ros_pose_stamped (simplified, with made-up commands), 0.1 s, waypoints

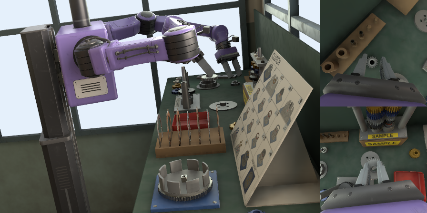R 481 -74 974, 54 -6 -84, -11 -99 0, 23. L 673 207 871, 14 -51 -85, -97 -26 0, 38. Base. Camera 84 -1526 1341, 13 94 -30, 98 -17 -13
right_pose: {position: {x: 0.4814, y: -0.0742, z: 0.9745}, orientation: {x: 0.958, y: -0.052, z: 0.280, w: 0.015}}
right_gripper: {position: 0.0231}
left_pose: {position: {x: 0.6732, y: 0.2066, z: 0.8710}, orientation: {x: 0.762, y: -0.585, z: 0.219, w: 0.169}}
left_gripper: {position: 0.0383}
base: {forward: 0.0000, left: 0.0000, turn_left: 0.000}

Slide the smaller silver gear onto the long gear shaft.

right_pose: {position: {x: 0.4658, y: -0.0353, z: 1.0001}, orientation: {x: 0.959, y: -0.040, z: 0.279, w: 0.009}}
right_gripper: {position: 0.0000}
left_pose: {position: {x: 0.6730, y: 0.2067, z: 0.8712}, orientation: {x: 0.762, y: -0.585, z: 0.220, w: 0.169}}
